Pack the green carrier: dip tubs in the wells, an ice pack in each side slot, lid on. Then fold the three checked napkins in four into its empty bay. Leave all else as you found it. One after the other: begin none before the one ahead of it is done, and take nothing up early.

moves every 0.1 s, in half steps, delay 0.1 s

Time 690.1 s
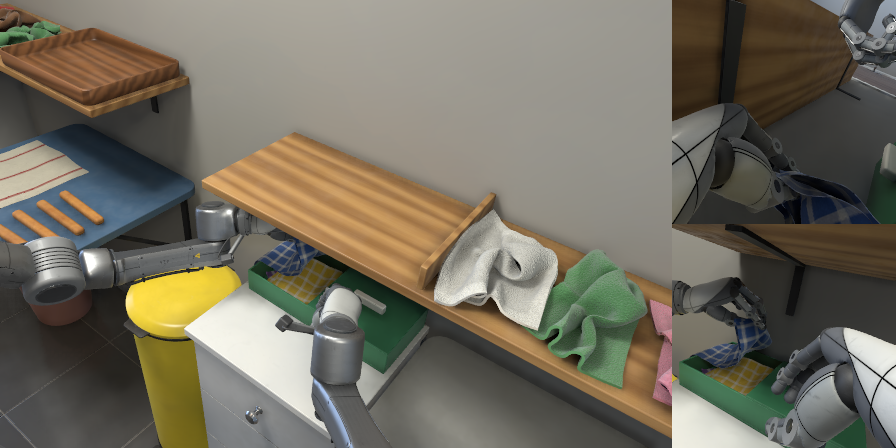C537 R506686424473585545542468585024t515531634i525571636m506571635r489544572e520626296 L504680477586548517449579534000t517458635i526446636m507446635r489453560e380671429

L497498497t503475490
Lt503475490
Lt503475490
Lt503475490
Lt503475490
Lt503475490
L500498497t503475490
L502498496501500502500t503475490
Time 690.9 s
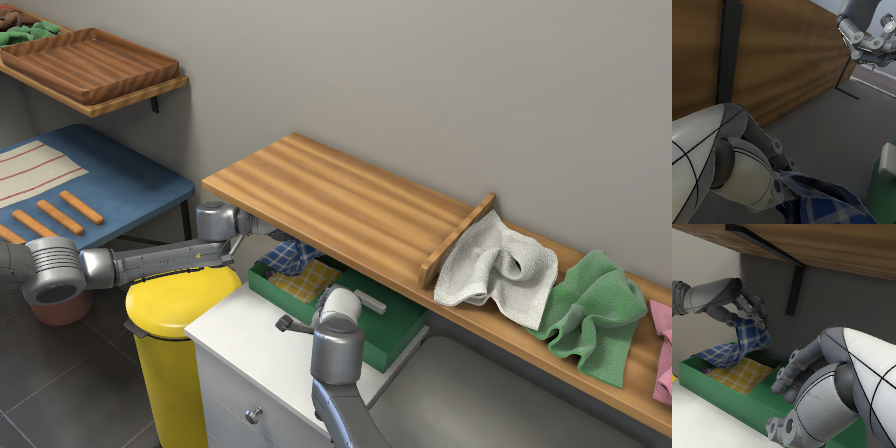C537 R506686424473585545542468585024t515531634i525571636m506571635r489544572e520626296 L504681477586548517449579534000t517458635i526446636m507446635r489453560e381671428

L506498492t503475490
L508498491501498502500t503475490
L511498488501498502500t503475490
L511498488t503475490
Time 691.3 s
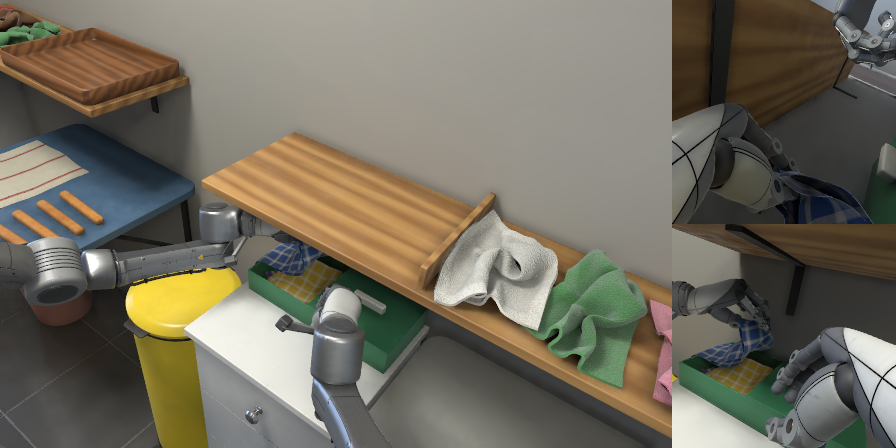C537 R506686424473585545542468585024t515531634i525571636m506571635r489544572e520626296 L506681475585549518448578534000t517458635i526446636m507446635r489453560e382670428

L511498488501500502500t503475490
L510500490501498502500t503475490
L508500491501498502500t503475490
L506498492t503475490
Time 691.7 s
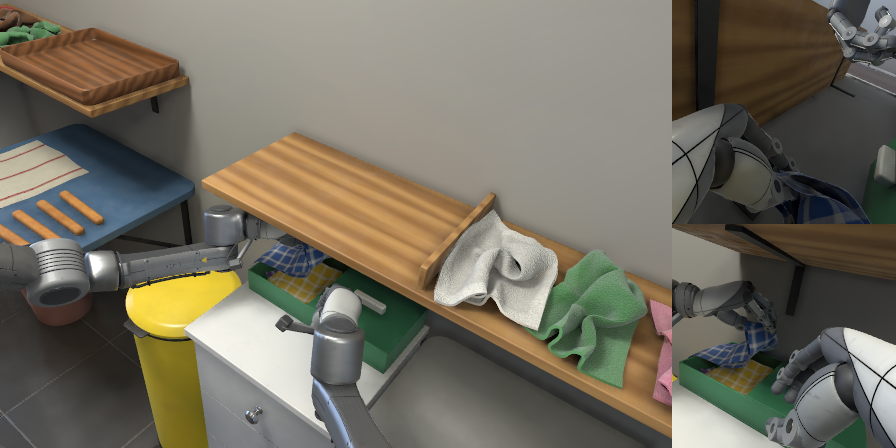C537 R506686424473585545542468585024t515531634i525571636m506571635r489544572e520626296 L509681473585550519447577535000t517458635i526446636m507446635r489453560e384670427

L505498493501500502500t503475490
L501498494t503475490
Lt503475490
Lt503475490
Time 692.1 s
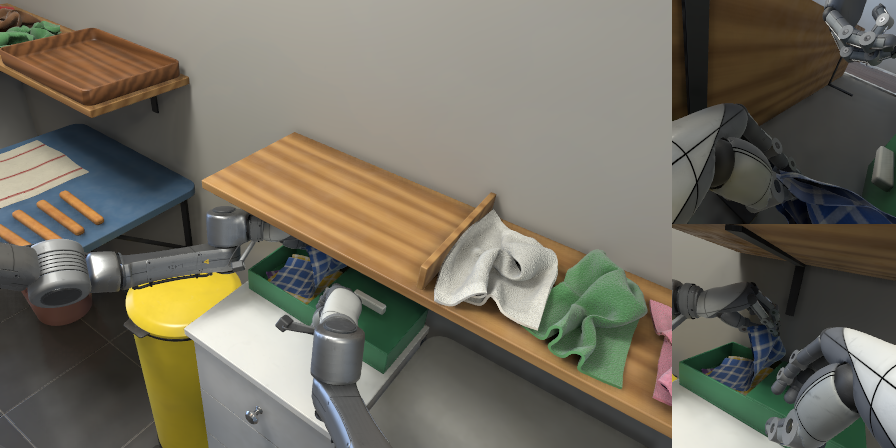C537 R506686424473585545542468585024t515531634i525571636m506571635r489544572e520626296 L510681472584550519446577535000t517458635i526446636m507446635r489453560e384670426

Lt503475490
Lt503475490
Lt503475490
Lt503475490
L496496501t503475490
Lt503475490
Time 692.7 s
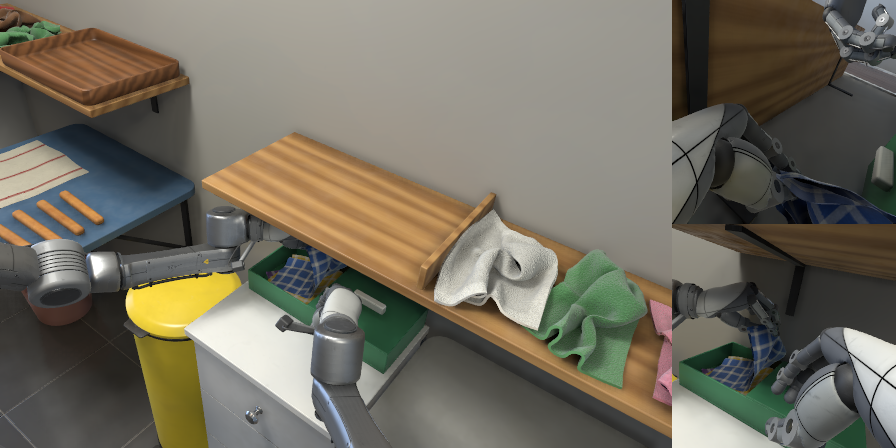C537 R506686424473585545542468585024t515531634i525571636m506571635r489544572e520626296 L510681472584550519446577535000t517458635i526446636m507446635r489453560e384670426

Lt503475490
Lt503475490
Lt503475490
Lt503475490
L497498497t503475490
L499500496501498502500t503475490
L502504493501496504500t503475490
L505508491502496506500t503475490
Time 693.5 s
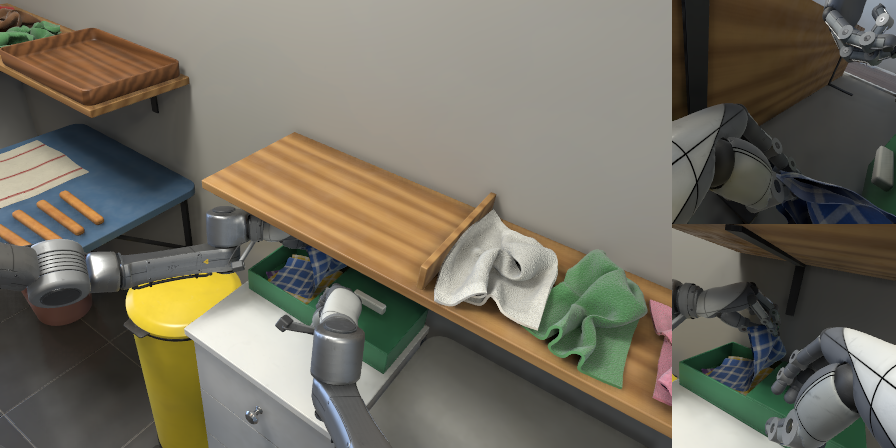C537 R506686424473585545542468585024t515531634i525571636m506571635r489544572e520626296 L510682472584551520445576535000t517458635i526446636m507446635r489453560e384670426

L508512488505494506500t503475490
L510514487506492508500t503475490
L507518486505492509500t503475490
L504520489505494509500t503475490e511502488
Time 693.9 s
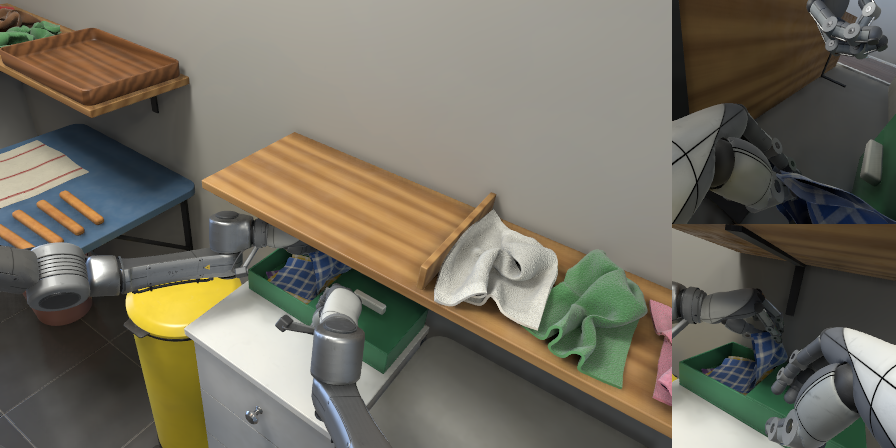C537 R506686424473585545542468585024t515531634i525571636m506571635r489544572e520626296 L513685470580555526439572534000t517458635i526446636m507446635r489453560e384671424

L498522491505496509500t503475490
L493520495505496509500t503475490
L488520502504498507500t503475490
L484518503504500505500t503475490
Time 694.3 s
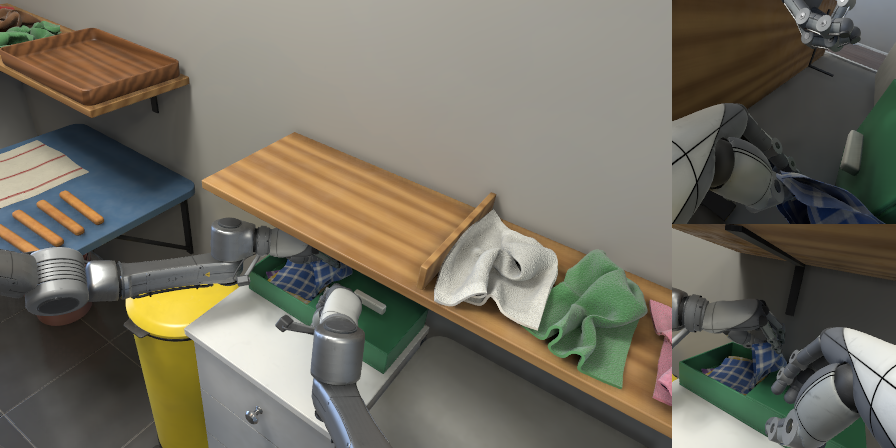C537 R506686424473585545542468585024t515531634i525571636m506571635r489544572e520626296 L512691469575559530433566535000t517458635i526446636m507446635r489453560e383672424

L479516506503500503500t503475490
L478516508501500504500t503475490
L478514511501502504500t503475490
L478510511503502503500t503475490
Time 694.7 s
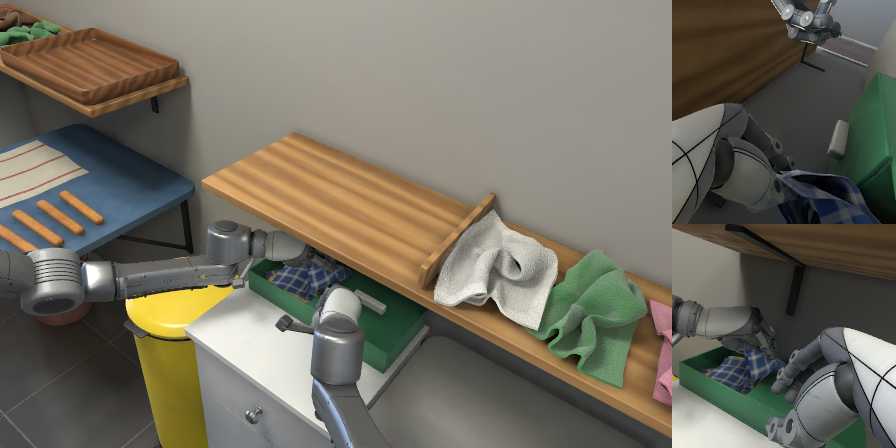C537 R506686424473585545542468585024t515531634i525571636m506571635r489544572e520626296 L509695471573561531432564536000t517458635i526446636m507446635r489453560e381673425

L478508511503502503500t503475490
L476508512503502503500t503475490
L476510515502502506500t503475490
L476510512502502506500t503475490
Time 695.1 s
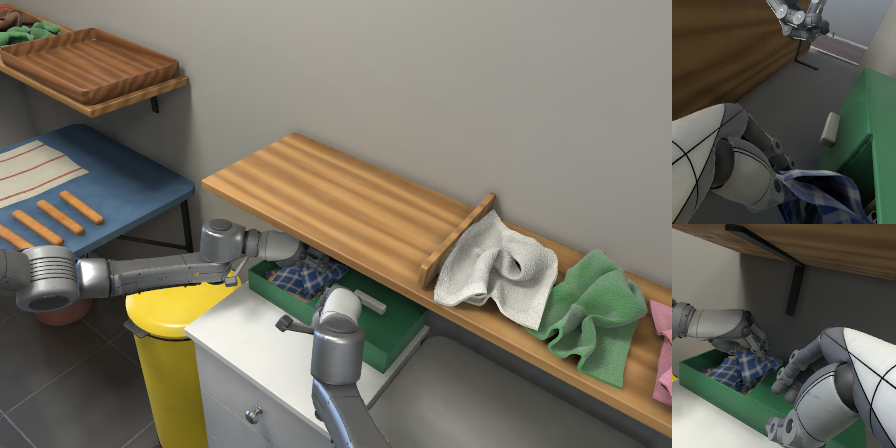C537 R506686424473585545542468585024t515531634i525571636m506571635r489544572e520626296 L504697473572562531431561538000t517458635i526446636m507446635r489453560e377674427

L476508512502502506500t503475490
L478510511502502506500t503475490
L477510513504500505500t503475490
L477510513504500505500t503475490
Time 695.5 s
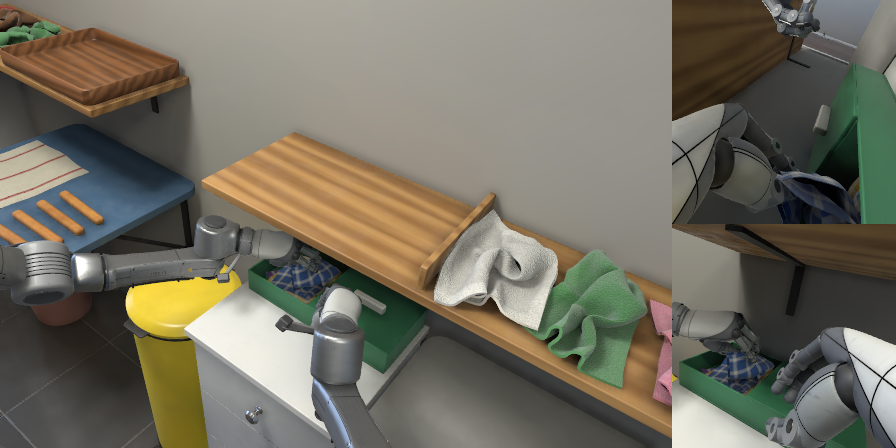C537 R506686424473585545542468585024t515531634i525571636m506571635r489544572e520626296 L500700476569565532428557540000t517458635i526446636m507446635r489453560e374673430

L476508512502502506500t503475490
L476508512504502507500t503475490
L477508513505502509500t503475490
L479508512506502511500t503475490
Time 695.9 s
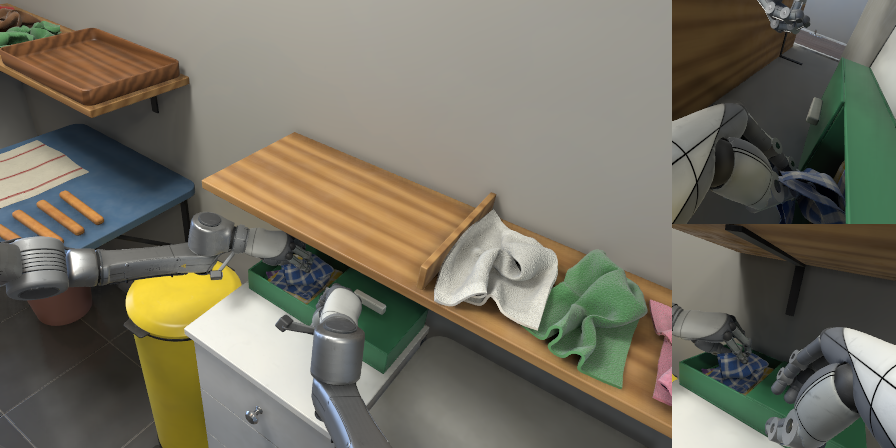C537 R506686424473585545542468585024t515531634i525571636m506571635r489544572e520626296 L495703479566567533426552542000t517458635i526446636m507446635r489453560e370672433

L480506511506502511500t503475490
L482506510506502511500t503475490
L482506510506502511500t503475490
L485504507504500507500t503475490
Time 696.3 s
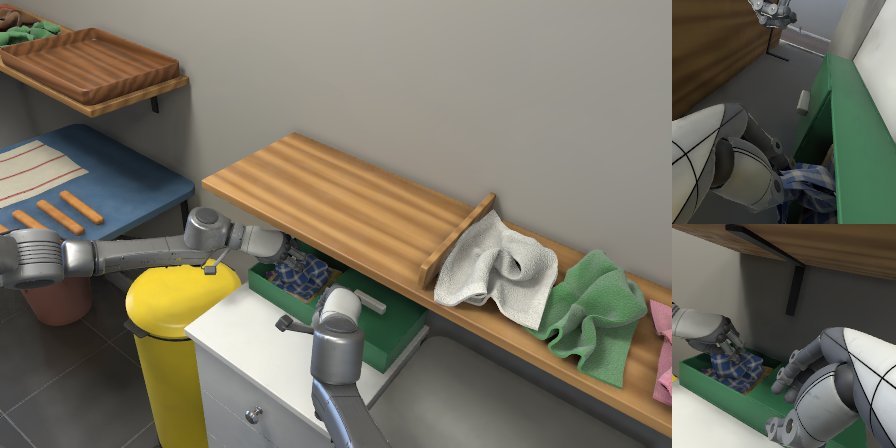C537 R506686424473585545542468585024t515531634i525571636m506571635r489544572e520626296 L491705482561571535423544546000t517458635i526446636m507446635r489453560e368670437

L488502504504500505500t503475490
L491500502503500503500t503475490
L496498501t503475490
Lt503475490
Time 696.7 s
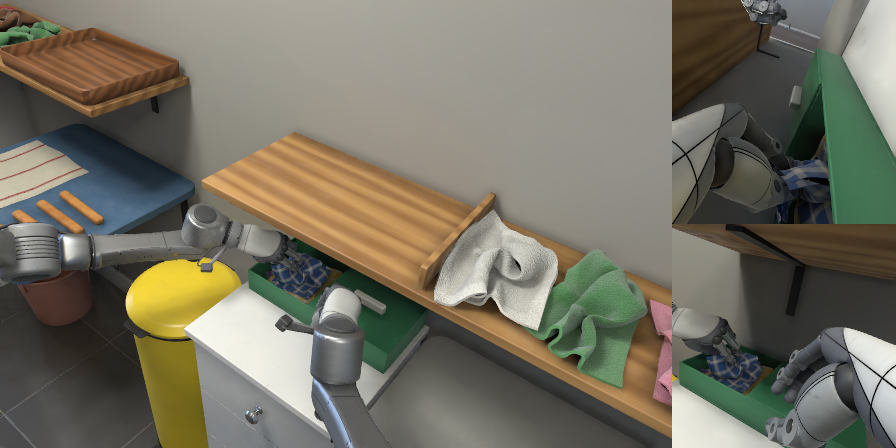C537 R506686424473585545542468585024t515531634i525571636m506571635r489544572e520626296 L490706483559572537421541546000t517458635i526446636m507446635r489453560e366669438

Lt503475490
Lt503475490
Lt503475490
L496498498501502502500t503475490
L496498498503502503500t503475490
L496498501504500507500t503475490
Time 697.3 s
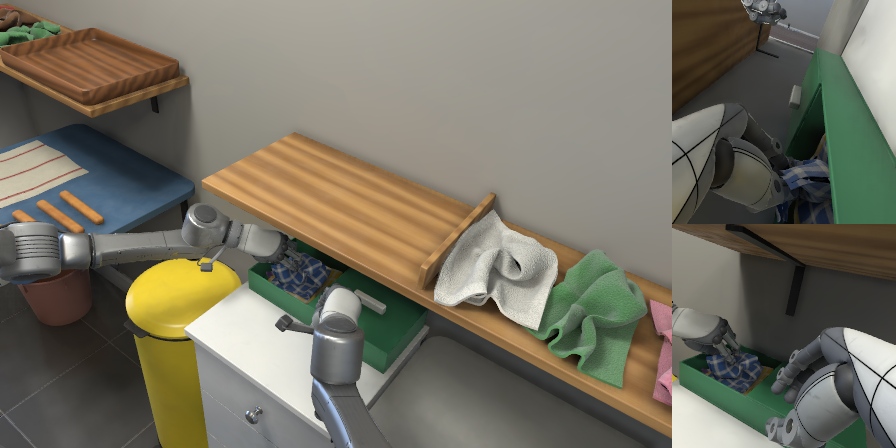C537 R506686424473585545542468585024t515531634i525571636m506571635r489544572e520626296 L490706483559572537421540547000t517458635i526446636m507446635r489453560e366668439

L494498502507500512500t503475490
L493498501510502515500t503475490
L493496501510504515500t503475490
L493498501507504515500t503475490
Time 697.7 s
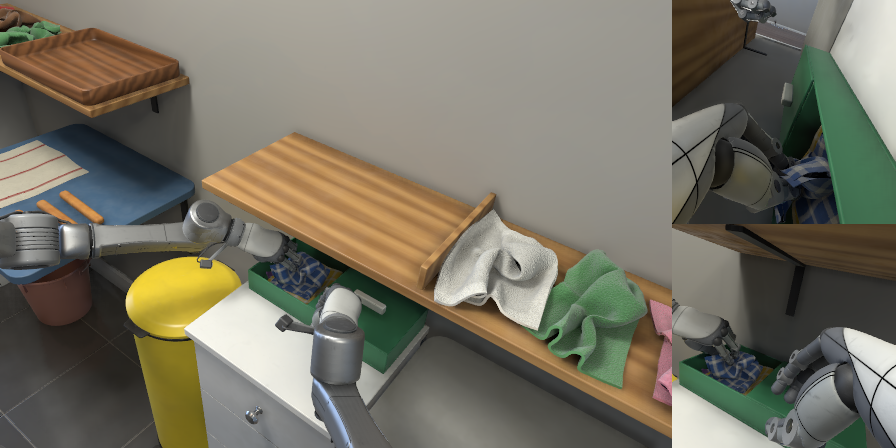C537 R506686424473585545542468585024t515531634i525571636m506571635r489544572e520626296 L489706483553575541419531550000t517458635i526446636m507446635r489453560e365663444

L494498502507502515500t503475490
L493498501509502514500t503475490
L494498502507502512500t503475490
L493498501506502511500t503475490
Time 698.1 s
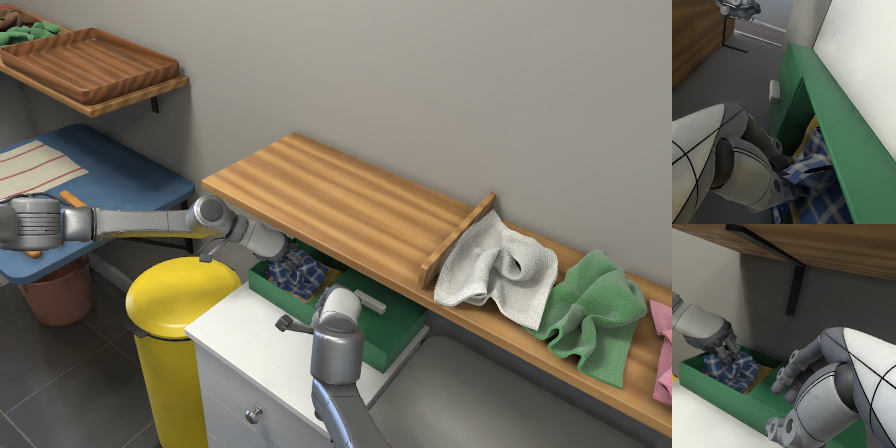C537 R506686424473585545542468585024t515531634i525571636m506571635r489544572e520626296 L487707484546577544417519553000t517458635i526446636m507446636r489453560e366657448

Lt503475490
L496498498503500503500t503475490
Lt503475490
L497496500t503475490
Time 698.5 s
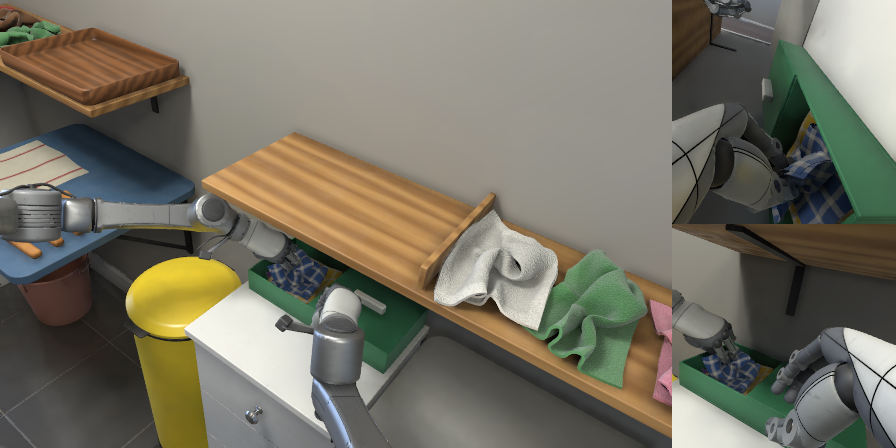C537 R506686424473585545542468585024t515531634i525571636m506571635r489544572e520626296 L487707485543578546417514553000t517458635i526446636m507446636r489453560e366655450

Lt503475490
L499496498t503475490
Lt503475490
L499498498501500502500t503475490
L496498501503502503500t503475490
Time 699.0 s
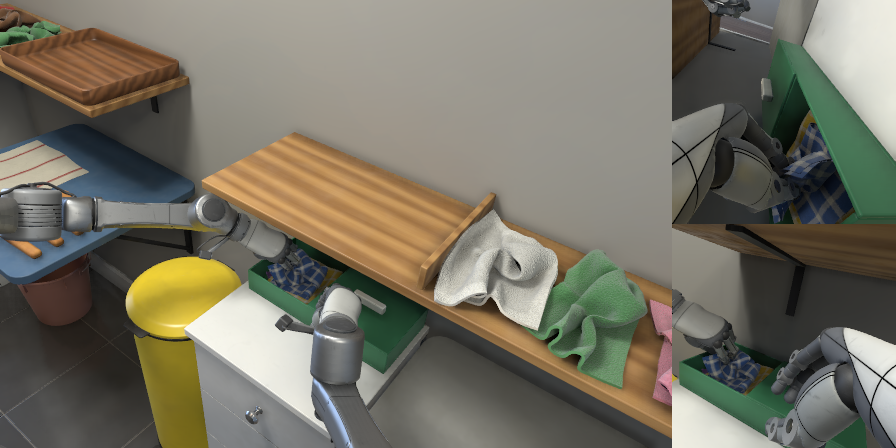C537 R506686424473585545542468585024t515531634i525571636m506571635r489544572e520626296 L487707485543578546417514553000t517458635i526446636m507446636r489453560e366654450

L493500501502502506500t503475490
L491504502505502509500t503475490
L491502502505502509500t503475490
L493500501505502506500t503475490
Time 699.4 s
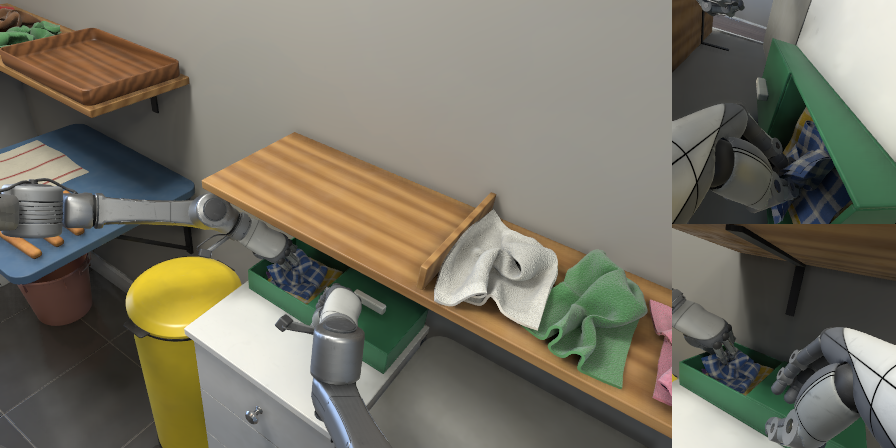C537 R506686424473585545542468585024t515531634i525571636m506571635r489544572e520626296 L486708485539578548417508555000t517458635i526446636m507446636r489453560e367652451

Lt503475490
L497498500501500502500t503475490
Lt503475490
Lt503475490
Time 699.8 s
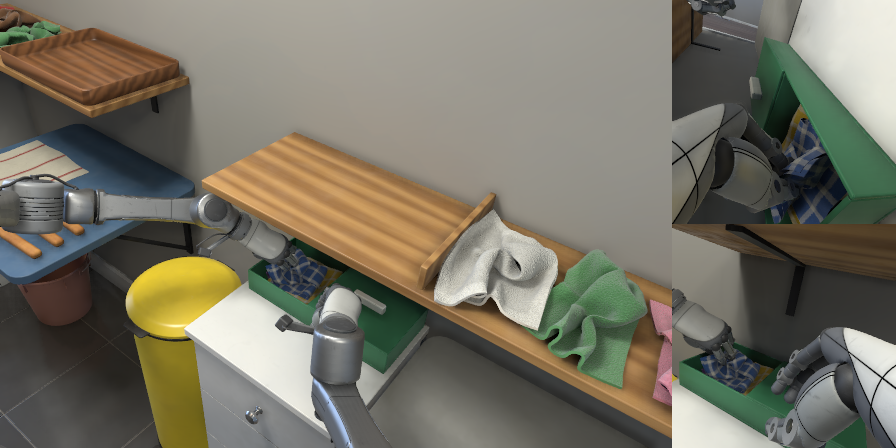C537 R506686424473585545542468585024t515531634i525571636m506571635r489544572e520626296 L486708486538578549417506555000t517458635i526446636m507446636r489453560e367651452

Lt503475490
Lt503475490
Lt503476490i496512495m498510494
L496496498t502485494i498506498m499504497r500502503
L494496499t500500498i499494500m500493499r500501505
Lt499509499i500488500m501486500r500503508
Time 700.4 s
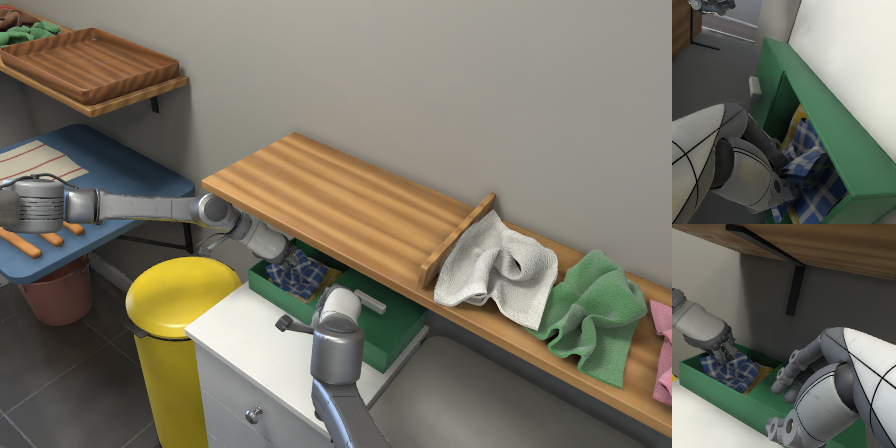C537 R506686424473585545542468585024t515531634i525571636m506571635r489544572e520626296 L485708486538579549417505555000t517457634i526444636m507444635r489455563e367651452

L496498501t498511500i500485501m500485501r500501506
L494496502i500489500m500491501r500501505
Li500496499m500498500
L494494499501500502500t500501500r500501502
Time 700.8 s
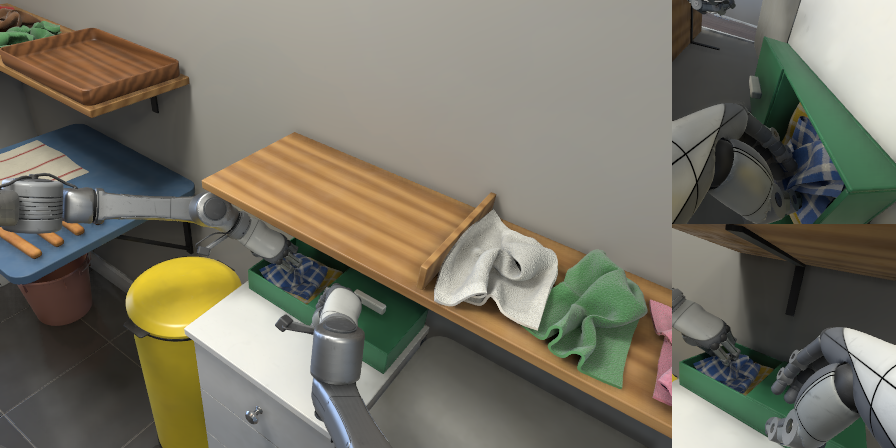C537 R506686424473585545542469585024t515531634i525571636m506571635r489544572e520626296 L485708486538579549417505555021t516468634i526431636m507431635r489456570e366651452

L494494499503500503500
L491490502504500505500
L488486504504500507500
L484478508e496486508
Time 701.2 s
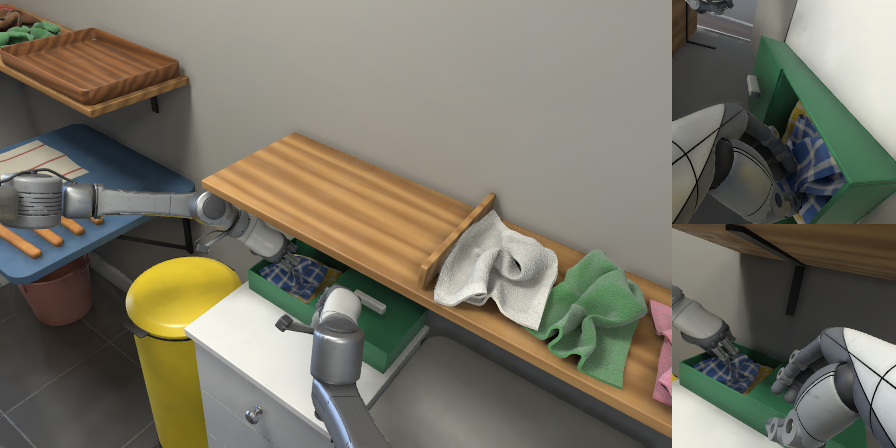C537 R506686424473585545542468585024t515531634i525571636m506571635r489544572e520626296 L483707487535579551417501556020t516468634i526431635m507431635r489457571e366648454

L479472509e488492507
L472470507497498500500
L471466506493496498500
L467466504490496498500
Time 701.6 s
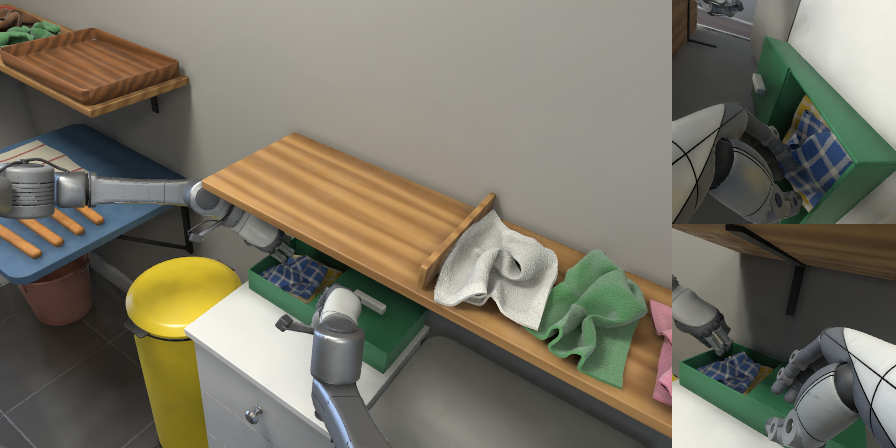C537 R506686424473585545542468585024t515531634i525571636m506571635r489544572e520626296 L478701489534580550416502554020t516468634i526431635m507431635r489457571e360645457

L467468504487496497500
L467468501487496497500
L468470495487494497500
L466472489489490496500
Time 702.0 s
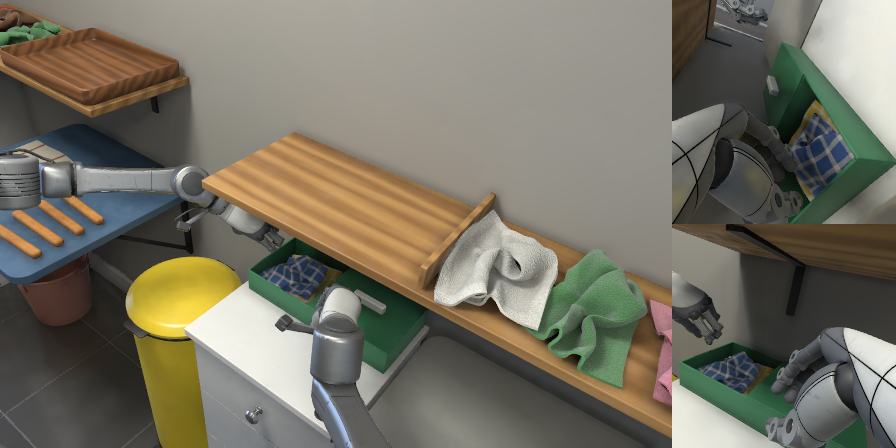C537 R506686424473585545542469585024t515531634i525571636m506571635r489544572e520626296 L472694489534583544414508551020t516468634i526431635m507431635r489457571e353642460

L468476483489486496500
L468478480490484498500
L468478477490484498500
L468478477489486496500
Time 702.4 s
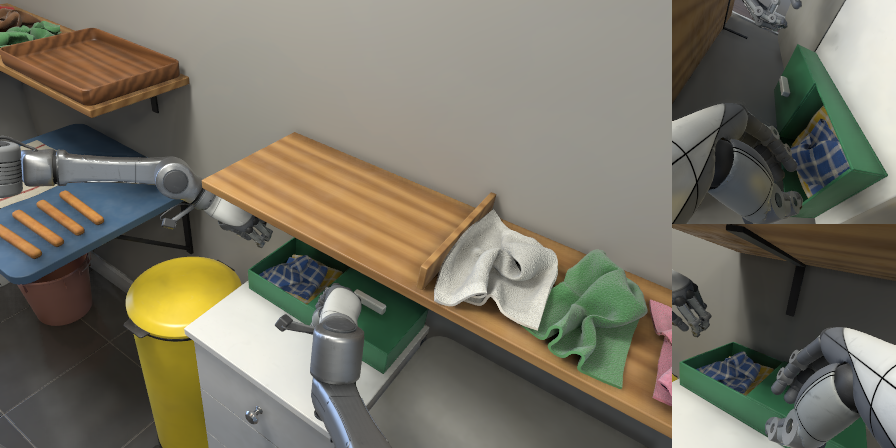C537 R506686424473585545542468585024t515531634i525571636m506571635r489544572e520626296 L465690486531585542409514540020t516468634i526431635m507431635r489457571e344637463

L470478476489486496500
L467480475490484498500
L470480476490484498500
L472480479492486496500
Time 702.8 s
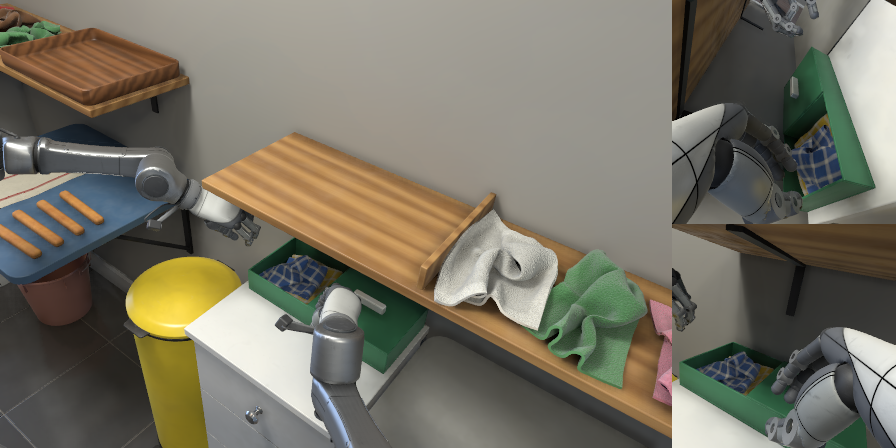C537 R506686424473585545542468585024t515531634i525571636m506571635r489544572e520626296 L458686480529588539406519527020t516468634i526431635m507431635r489457571e336632464

L476484481493488498500
L483488486494492499500
L490492490
L495494494497498500500
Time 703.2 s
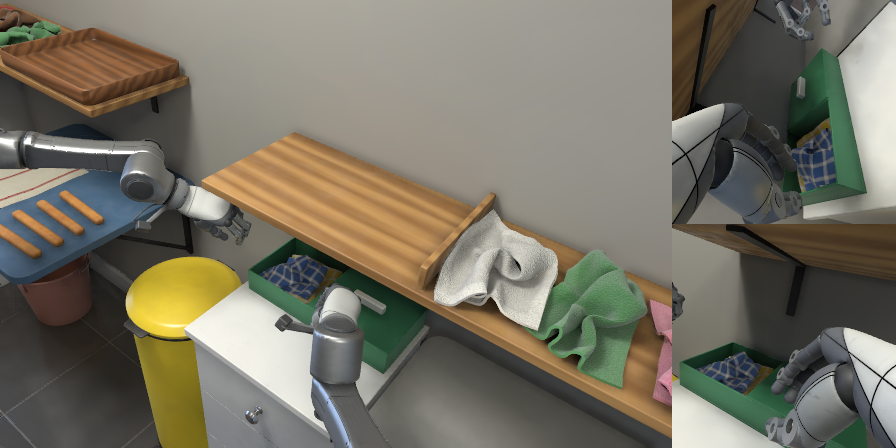C537 R506686424473585545542469585024t515531634i525571636m506571635r489544572e520626296 L455684478528588537405521522020t516468634i526431635m507431635r489457571e332631465

hold
L499498498500500500500
hold
hold
hold
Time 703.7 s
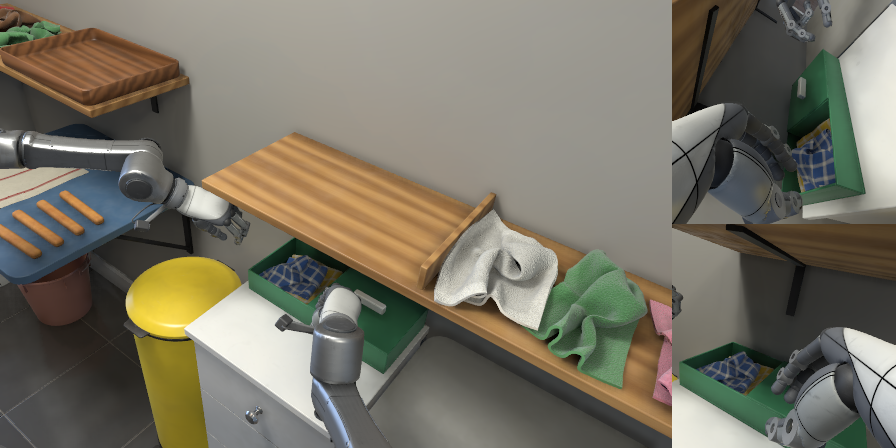C537 R506686424473585545542469585024t515531634i525571636m506571635r489544572e520626296 L455684478528589537405521522020t516468634i526431635m507431635r489457571e332631465

hold
L500498497
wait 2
L500498497
L506500498500500497500t501496500i500503500m500504500
L512504498501500494500t501495500i500504500m500505500
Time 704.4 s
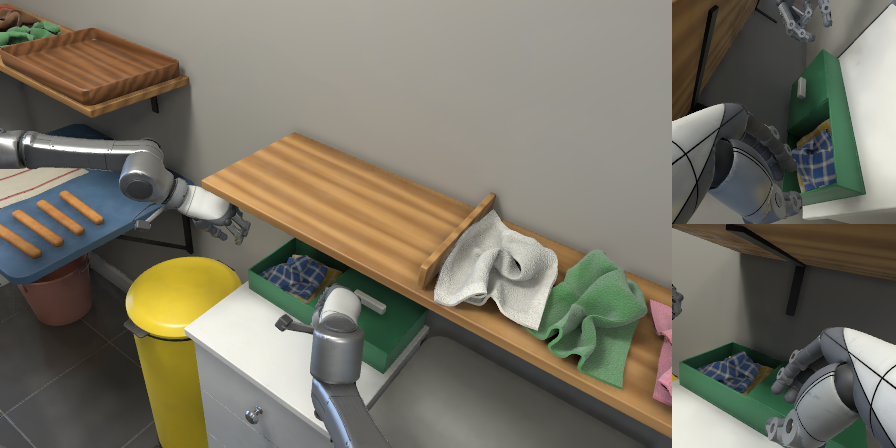C537 R506686424473585545542468585024t515531634i525571636m506571635r489544572e520626296 L455684478528588537405522522019t516467634i526432635m507432635r489457571e333631464

L524510501502502490500t501495500i500504500m500505500
L537514504503504487500t501496500i500504500m500505500
L541516506503504485500t501496500i500504500m500503500
L541516506503504485500t500498500i499501500m500501500
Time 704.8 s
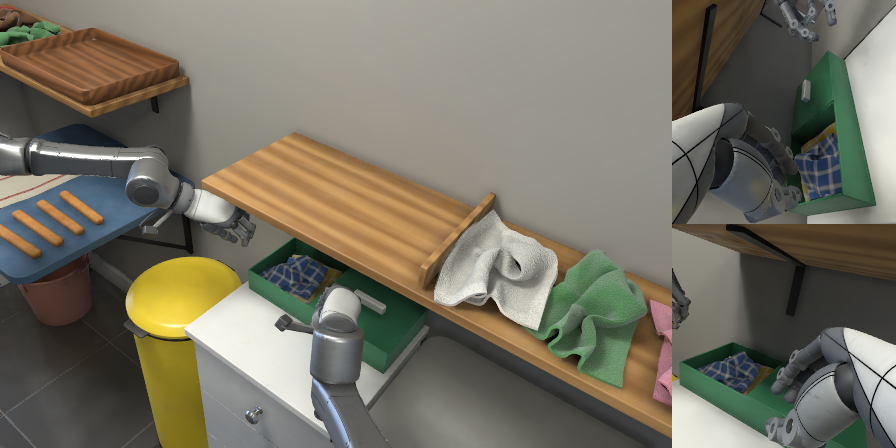C537 R506686424473585545542469585024t515531634i525571636m506571635r489544572e520626296 L462686479535586537407528523008t517462634i526436635m507438635r489457571e337636463

L539516504505504483500t501492497i499504499m500504498r500499498e534528491
L541516503505504483500t500501500i499500500m500501500r500499500e534536485
L542516504505504483500t500495498i500503499m500503499r500500499
L541514506503502485500t500490497i499505498m499504498r500500497
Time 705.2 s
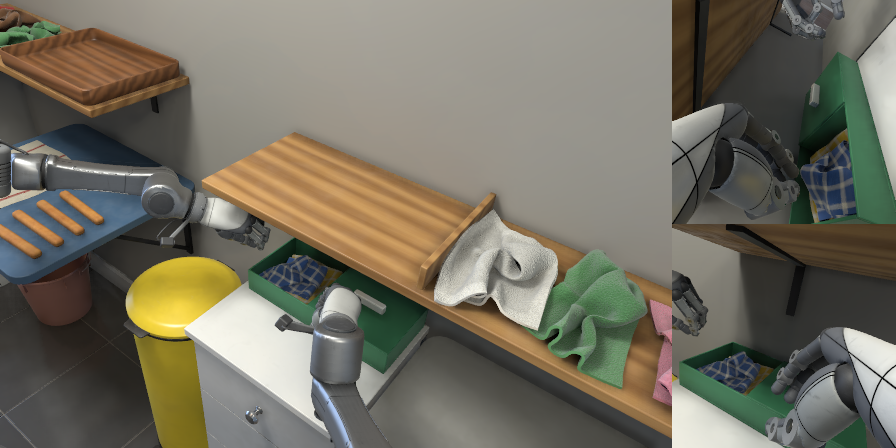C537 R506686424473585545542468585024t515531634i525571636m506571635r489544572e520626296 L472690480547580538412539528001t517458633i525439635m507441635r489456571e343644460

L541514506503502487500t501485495i499507498m499506497
L542514504504504492500t500490496r500500497
L544514503506504498500t498508502i501497501m501495502r500500504
L545510502506504501500t498509503i501498501
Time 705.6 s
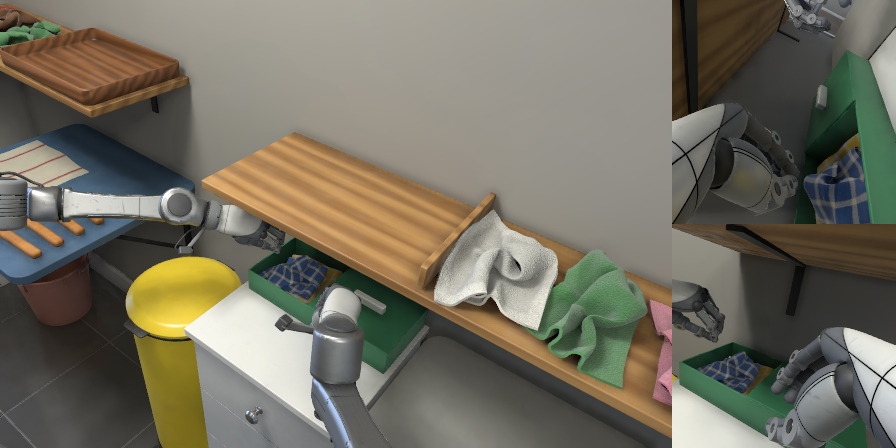C537 R506686424473585545542469585024t515531634i525571636m506571635r489544572e520626296 L481694482552577537415543530000t518451632i525441635m506444633r489456567e352656452

L547506503504502502500r500500503
L545510502504504502500
L544510503505504503500
L541512503507504505500
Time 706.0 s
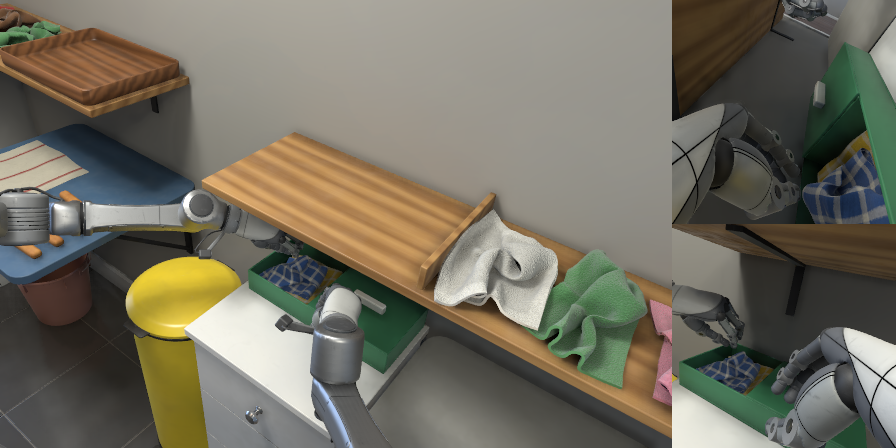C537 R506686424473585545542469585024t515531634i525571636m506571635r489544572e520626296 L491696483552577538415540534005t517460634i526439635m507439635r489456571e364659447

L530512502505500506500
L516514497505500509500
L503506497
hold
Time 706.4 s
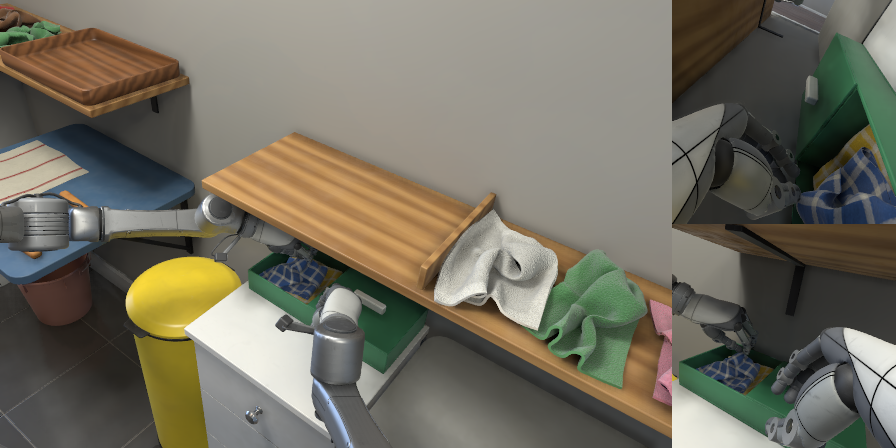C537 R506686424473585545542468585024t515531634i525571636m506571635r489544572e520626296 L497700483548578541414534536005t517460634i526439635m507439635r489456571e371657446

hold
hold
hold
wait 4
L500502500501500504500t500503500i500497500m500496501
